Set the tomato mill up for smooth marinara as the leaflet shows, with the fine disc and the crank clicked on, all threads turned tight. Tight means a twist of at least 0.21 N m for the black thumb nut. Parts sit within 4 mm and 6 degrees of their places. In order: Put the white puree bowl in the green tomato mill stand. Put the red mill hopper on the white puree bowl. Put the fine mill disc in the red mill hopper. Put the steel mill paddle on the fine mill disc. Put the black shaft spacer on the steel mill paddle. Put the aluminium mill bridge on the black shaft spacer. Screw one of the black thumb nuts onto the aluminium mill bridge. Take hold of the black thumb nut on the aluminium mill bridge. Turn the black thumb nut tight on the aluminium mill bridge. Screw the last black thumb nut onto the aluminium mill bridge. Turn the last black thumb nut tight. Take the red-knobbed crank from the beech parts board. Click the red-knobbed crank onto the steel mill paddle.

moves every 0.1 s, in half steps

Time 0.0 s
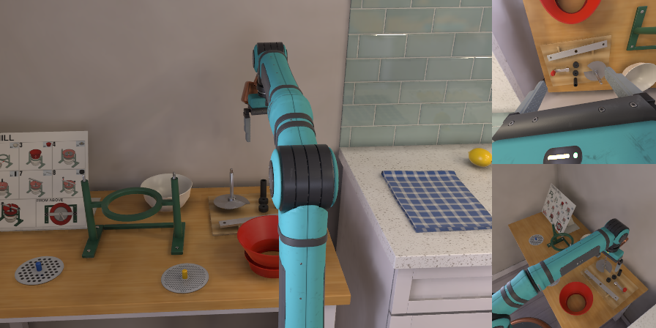C526 R515656601500600500403500478110

R500498498
R493498494
R482500490
R455502481502502500500
R427504471506504501500
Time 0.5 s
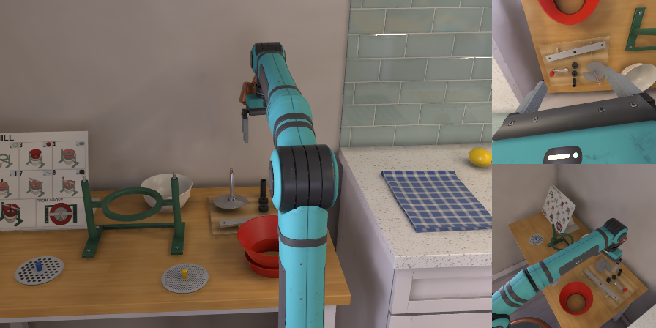C526 R514656600500600500403500478110

R400508463512506503500
R379510457518508504500
R369512453521512505500
R365512452523514505500
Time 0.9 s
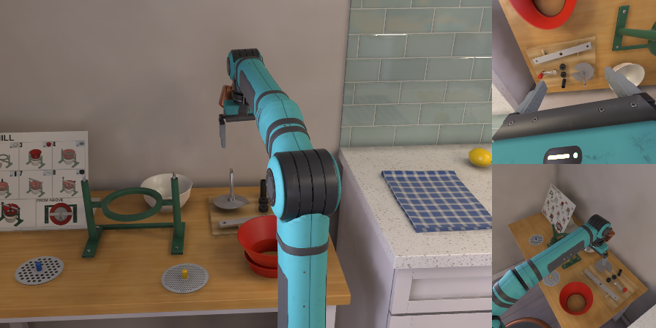C526 R495658594499600508402500482110

R365514453525514505500
R367516453528514504500
R366516454530516504500
R366518453532518504500
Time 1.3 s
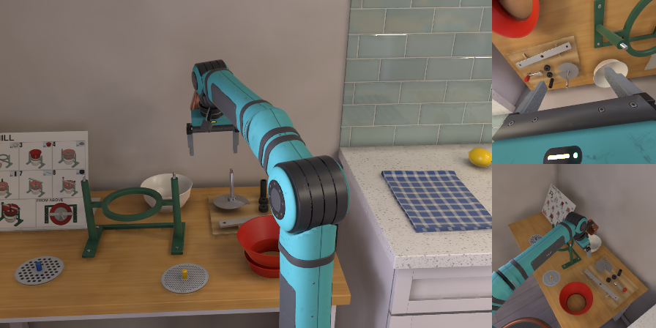C526 R476660587499598521401501489110

R366518454532518504500
R368520454532516503500
R367520454532516503500
R369522454532516502500
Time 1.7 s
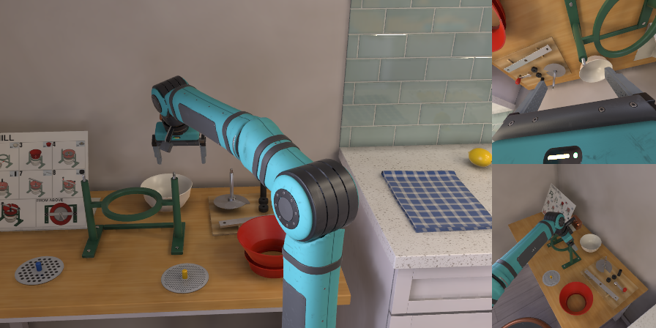C526 R452664580501592539400501500110

R371522453532516500500
R370524455530516500500
R372526454530516499500
R372526453528516499500
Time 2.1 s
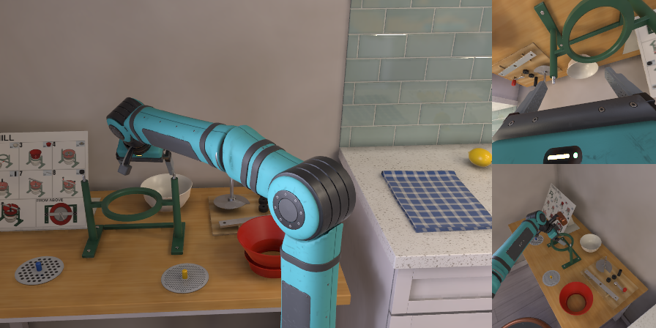C526 R431668572506584555401501510110

R371528453526514498500
R373528453524514498500
R377530453522512497500
R384528454520510497500
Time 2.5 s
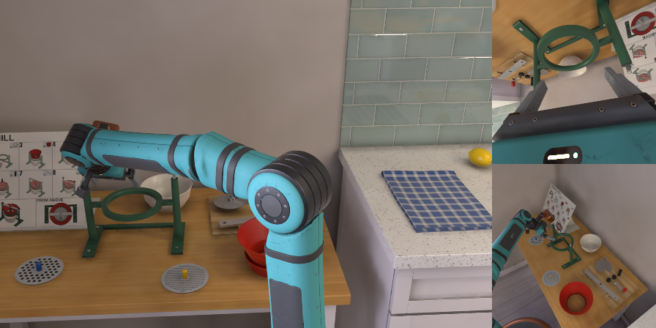C526 R412672566511576564402500517110

R399526460516508497500
R421520468
R447514479
R468508485
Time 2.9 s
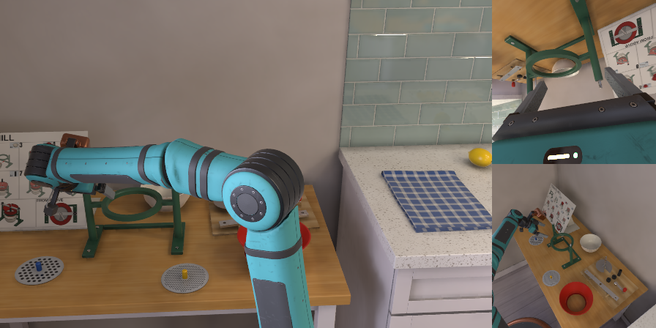C526 R396677560516570570402500522110

R484502492
hold
hold
hold
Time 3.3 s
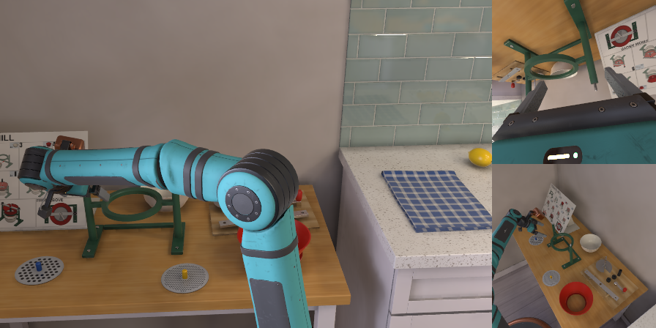C526 R393678558516570570402500522110

hold
hold
hold
R504494498
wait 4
E492505
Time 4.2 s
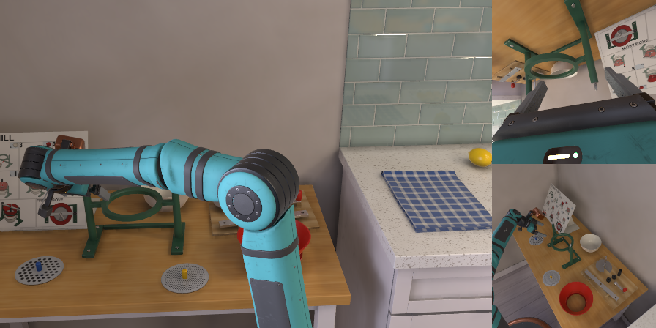C526 R393678558516570570402500522110

E470519
E443536
E426546
E431543
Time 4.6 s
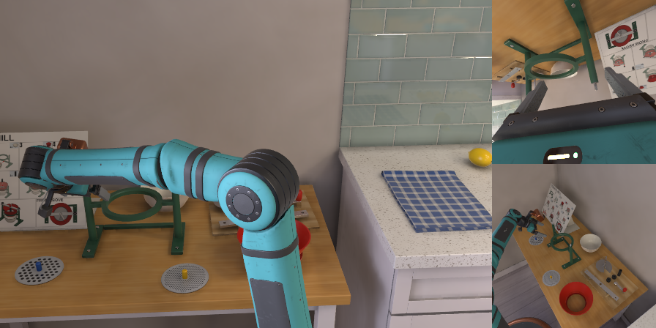C526 R393678558516570570402500522110

hold
hold
hold
hold
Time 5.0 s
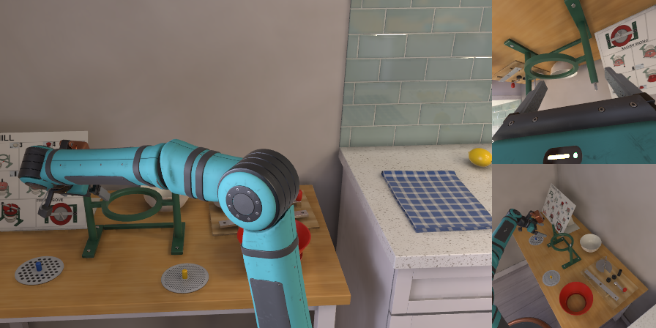C526 R393678558516570570402500522110

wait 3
R509488504
R516476515
R532456532497500503500
R546438549491500506500
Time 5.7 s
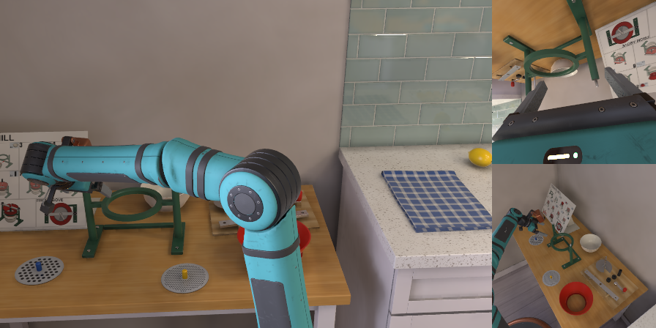C526 R395675560516570570402500522110

R560428569486500509500
R571428583480500511460
R580444593474498514460
R587466598470498515460
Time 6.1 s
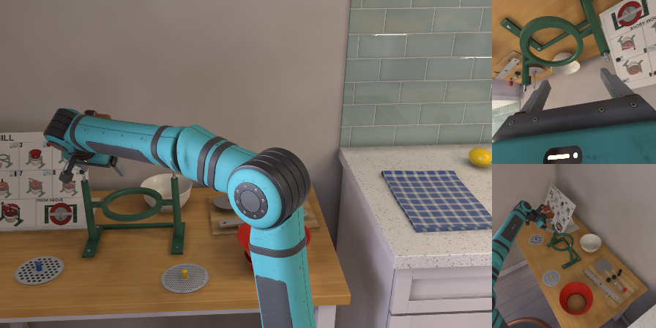C526 R405665573512578562402497522085

R592494601469498517460
R591518599469500519500
R588542595469500519500
R586556592468502521500
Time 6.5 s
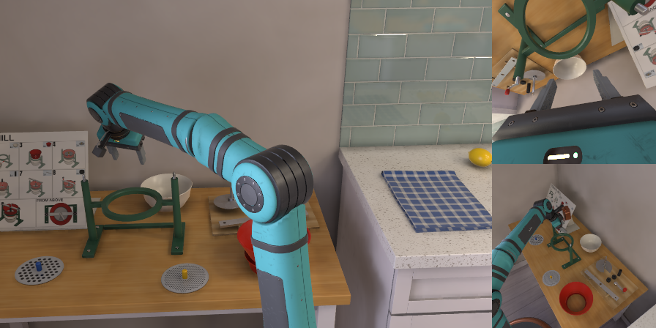C526 R419666589503588547403491522070

R583570586468502522500
R581578584466502522500
R581582579468502522500
R581584577470502520500
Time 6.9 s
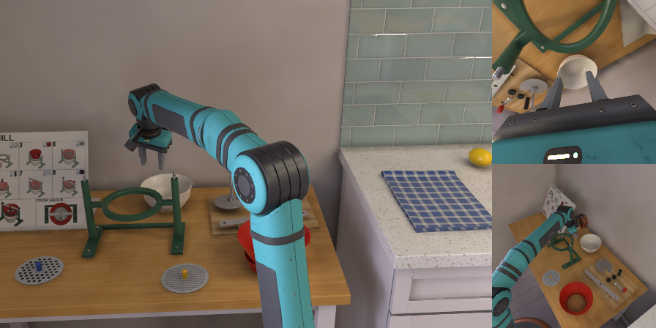C526 R432678603492595530405484525045

R582584576472504520500
R580584573474504520500
R579580573476504517500
R577572568479502515500
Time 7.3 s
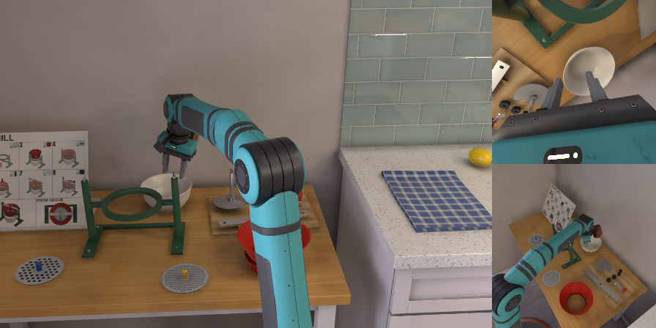C526 R444693615482597515407478530045

R567556558487502511500
R553542544492502507500
R535524528
R520514516
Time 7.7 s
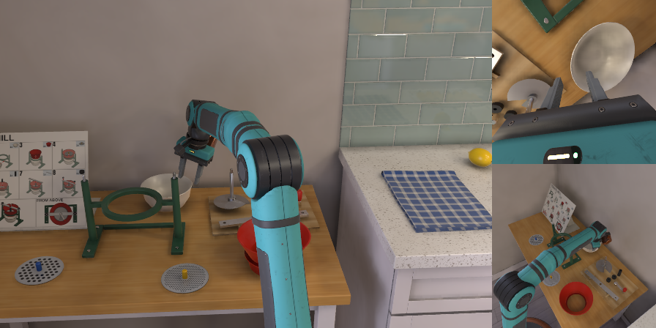C526 R454701624477597509409475532045

R512506509
hold
hold
hold
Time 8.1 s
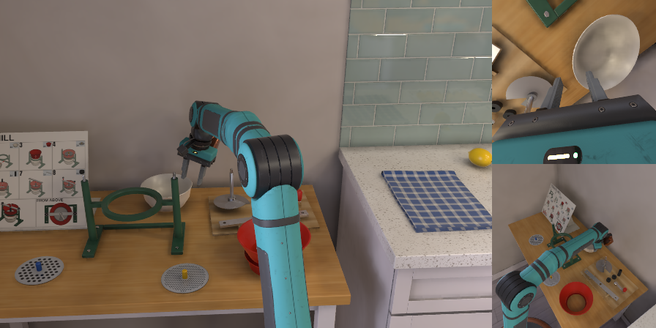C526 R455702625477597509409475533045

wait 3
R499498498
hold
hold
R497506499
R494518500
R489540504500498500500
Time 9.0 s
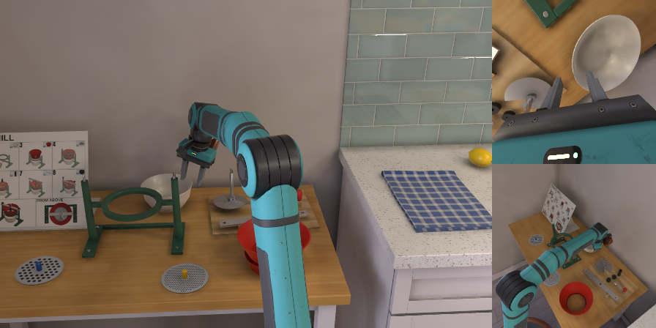C526 R454704625477597509409475532045

R485556505
R485560505
R488552502
R492534501
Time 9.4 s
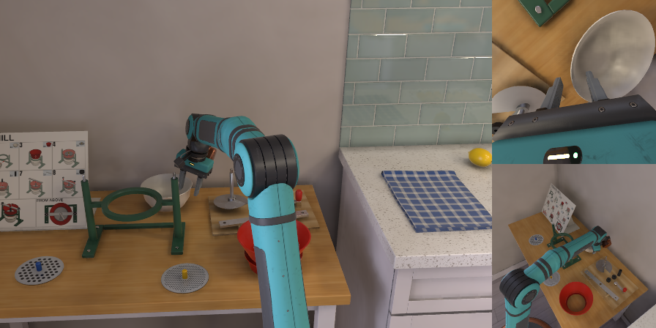C526 R452713626477597508408476532045

R496520499
hold
R500504500
hold
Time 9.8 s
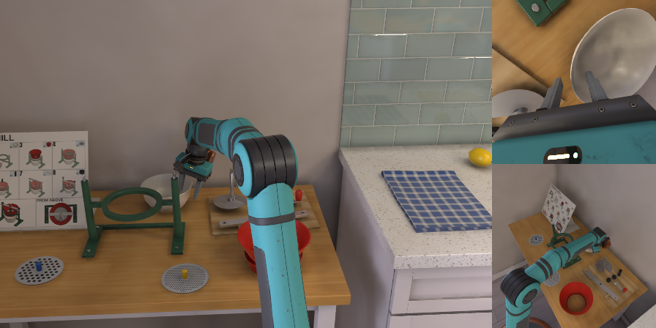C526 R451715626477597508408475532045

R502498499500500500460
R501498497500500500460
R501496497500500500460
hold
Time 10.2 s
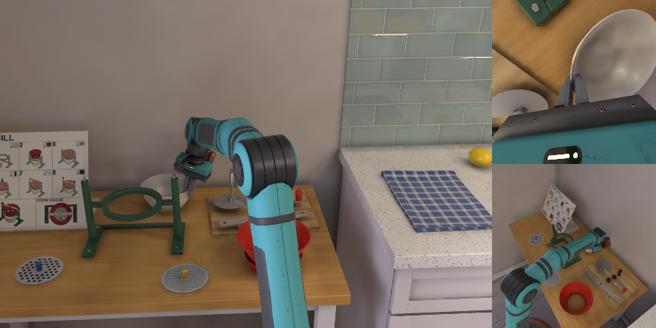C526 R451715626477597508408475532006

hold
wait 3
R502486499
R501470497
R501442496
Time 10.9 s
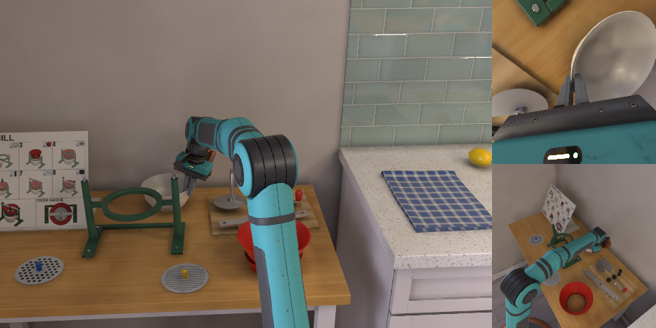C526 R451714626477597508408475532006

R498416488500504500500
R493388475501510502500
R489374457501516502500
R484368438501522502500
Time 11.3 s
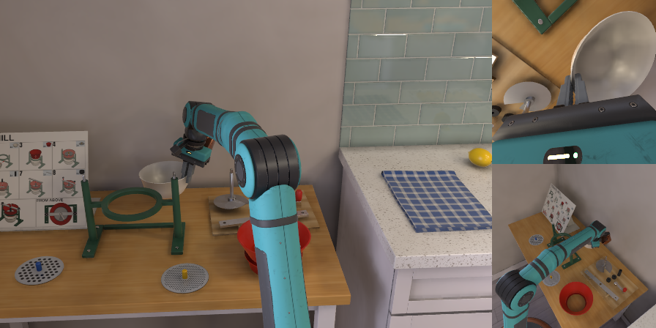C526 R451699623477597509410476536006

R480374422501526502500
R476380410501530502500
R475388401501532502500
R472398392501534502500
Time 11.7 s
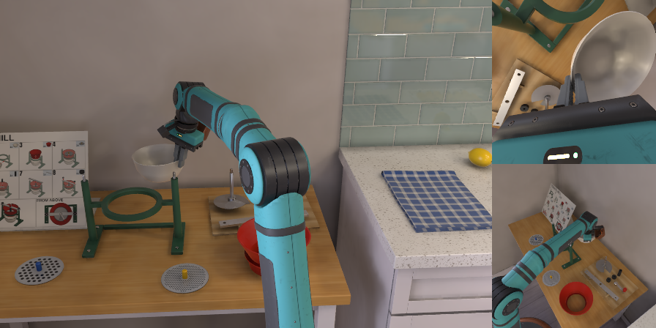C526 R447680610479597513417475549006

R471408385501536502500
R470418378501538502500
R469426374501538502500
R467436369501540502500
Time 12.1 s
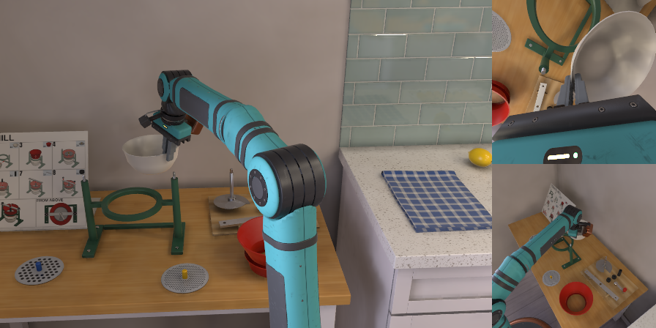C526 R442666591482597518429474566006

R466444366501540501500
R464456362500540503500
R464466361500540503500
R464480359499540502500
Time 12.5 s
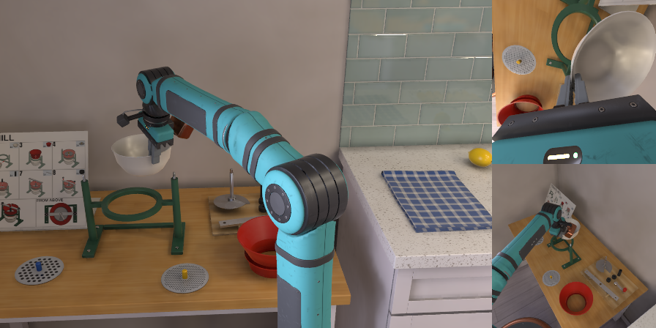C526 R436659570486596522446473580006

R464490357500538500500
R464504357500538500500
R464516357502536501500
R465534361501536503500
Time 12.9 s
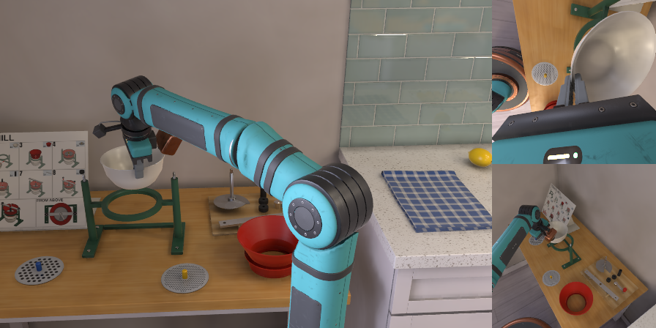C526 R430659547491596525465473590006

R465550366501534503500
R466568375499532502500
R468584385500530500500
R472602399500528500500
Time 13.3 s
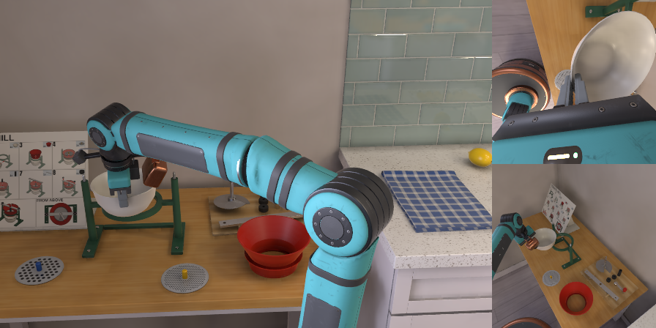C526 R424669526496596527482472594006

R477614414500526500500
R484628433500518502500
R487636452
R492640473500504500500
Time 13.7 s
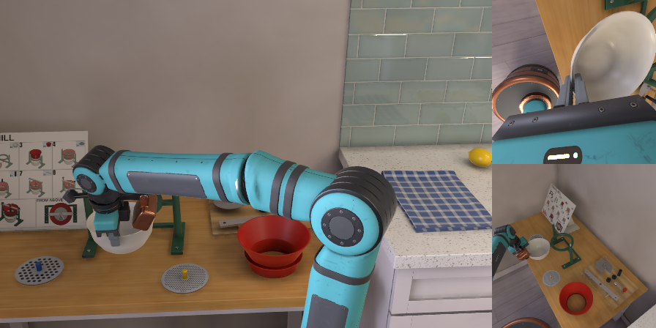C526 R421689514499596528494472596006

R496636496500502500500
R498618528
R499590556
R499556586
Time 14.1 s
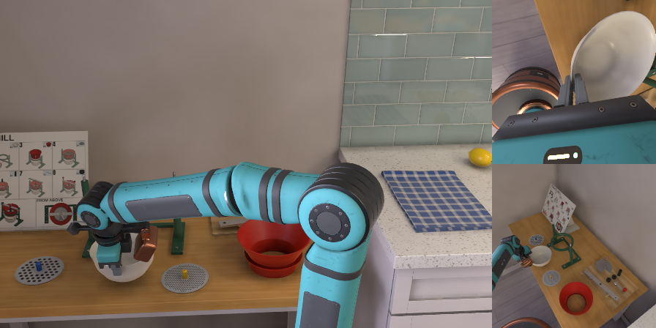C526 R420709517499596527494473596006

R498528604
R497508616
R495498616
R496496602
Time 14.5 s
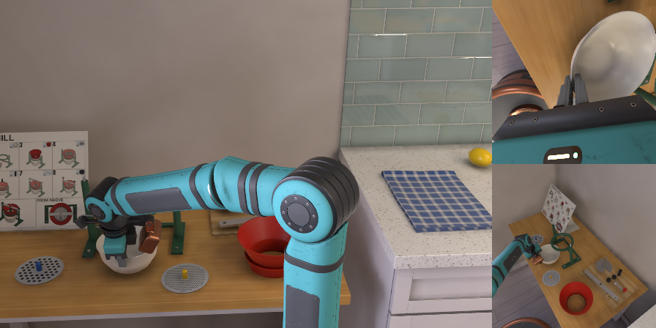C526 R419713532499596527494473596006

R497494580
R499494554
R500494534
R501496518
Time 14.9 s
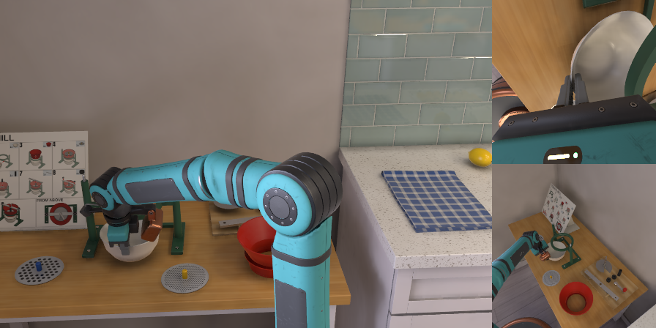C526 R418713545499596527494473596006

hold
hold
hold
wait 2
R501498512
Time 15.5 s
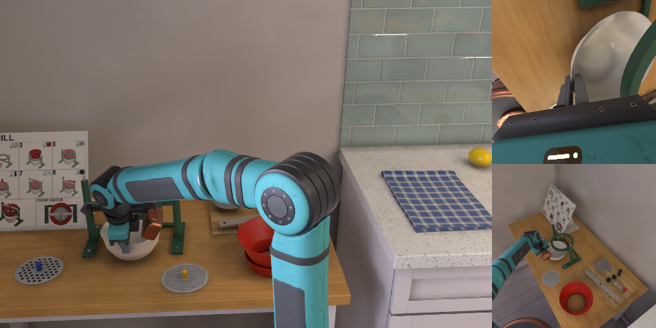C526 R418713546499596527494473596006

R501502526
R500506542
R499510546
R500508540
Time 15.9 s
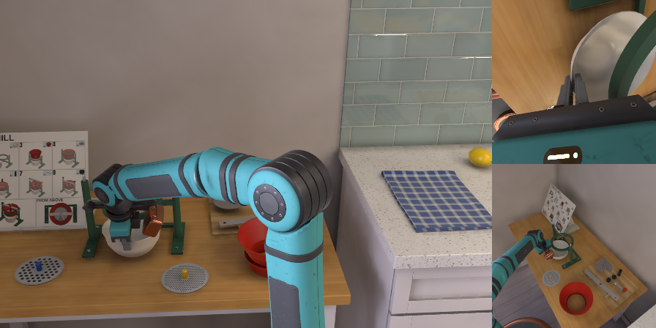C526 R418715553499596527494473596006

R500504530500500502510
R501498516502500502509
hold
R502498502504500500500
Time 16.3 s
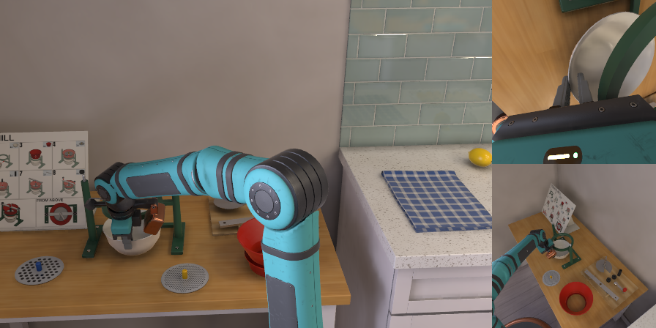C526 R418715556498596528495472596015

R502496502510500501500
R502494504518500501500
R502494506528500502500
R501492512538500502500
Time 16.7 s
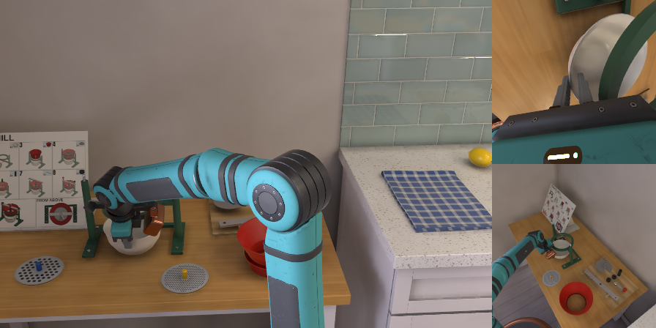C526 R418715557498594535495465593015

R501494518544500502500
R501494524546500503500
R501496524542500502500
R501496520534500502500
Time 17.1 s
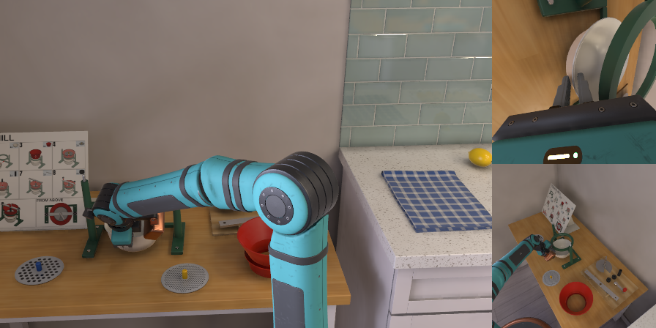C526 R418715560497581558495442581015

R501496514526500501500
R500494508518500501500
R502496504512500503500
hold
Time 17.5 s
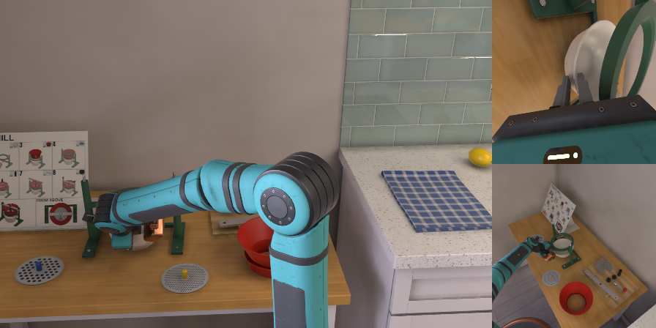C526 R417714562496575566496434575015

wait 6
R504496500
hold
hold
hold
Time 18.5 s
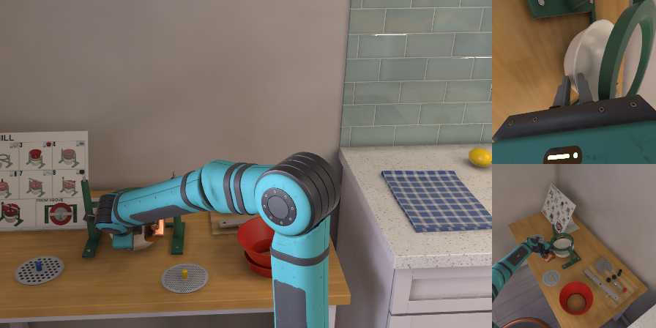C526 R418714562496574567496433574015

hold
R503488490
R503476480
R504458462
R505442450
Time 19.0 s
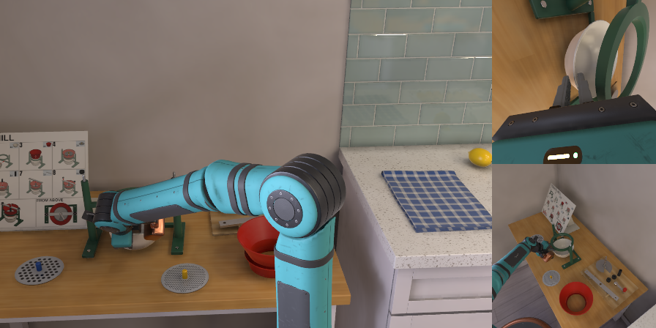C526 R418710559496574567496433574015

R505436442
R511434444
R534444458496500500500
R561452473494500500500
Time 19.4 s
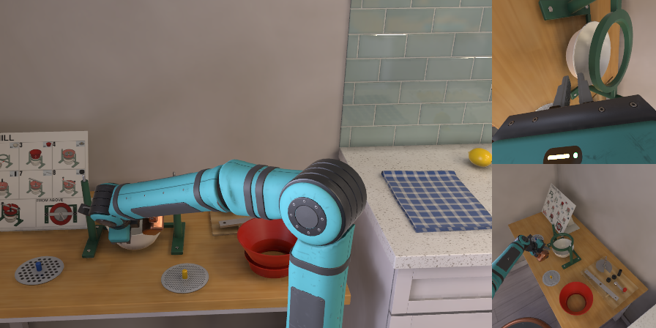C526 R419702551496574567496433574015

R597462489490500499500
R622466497486500499525
R638472497484500499500
R647478494482500499500
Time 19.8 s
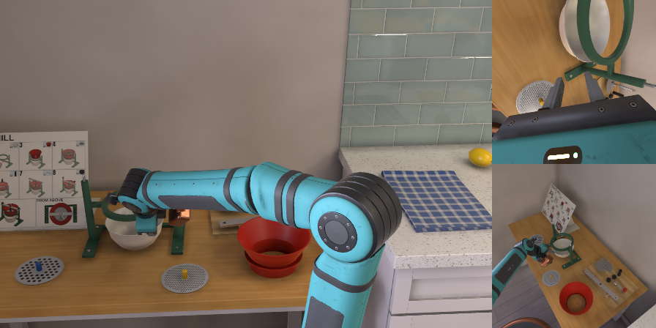C526 R439696550496580560496440580040

R649482488482500497500
R647484484482500497500
R646486476482500497500
R644486471484502499500
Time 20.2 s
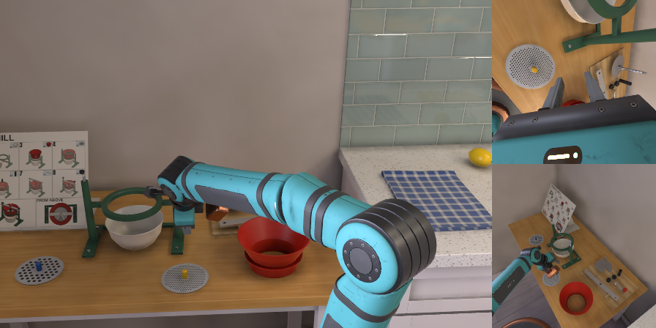C526 R463694548497585552495448585040

R645488461488502499500
R643490454
R639492448
R635496441
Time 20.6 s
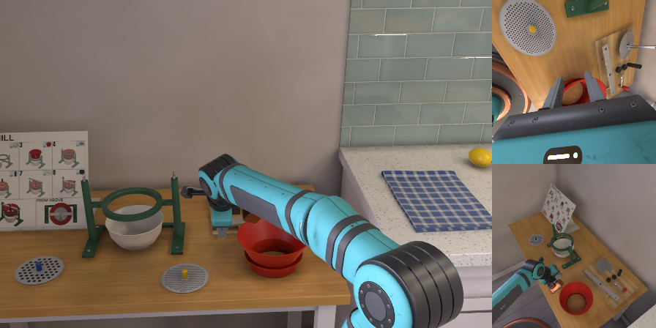C526 R486692541496587549495451587040

R634502435
R632508431
R626514431
R616516434
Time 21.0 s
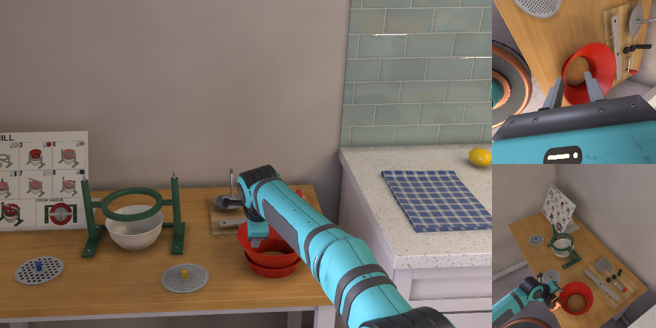C526 R507694530496587549495451587040

R595518445
R572516458
R549512475
R531508486
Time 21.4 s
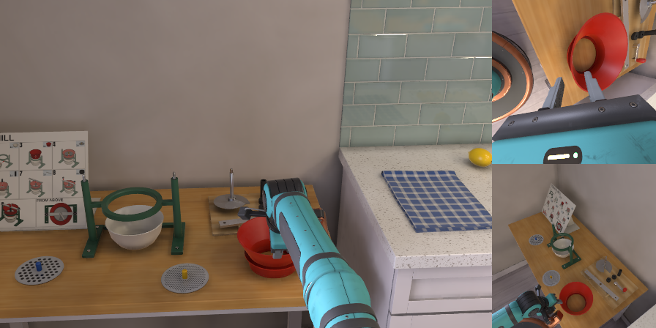C526 R518696523497587549495451587040

R516504493
hold
hold
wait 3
R500500502
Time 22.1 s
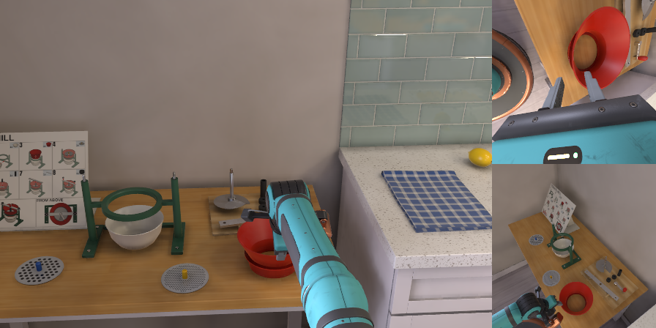C526 R519696523497587549495451587040

hold
hold
R500510508
R499522514
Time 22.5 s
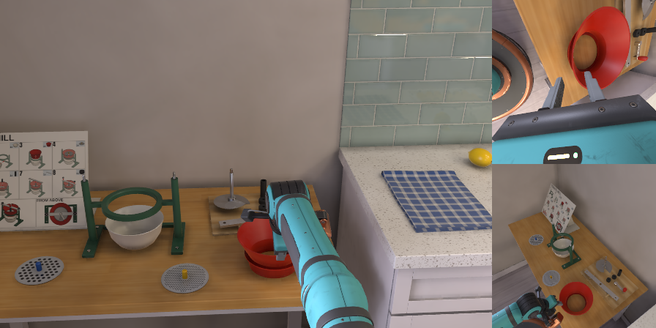C526 R519697523497587549495451587040

R497544526
R496560534
R498564536
R498558532
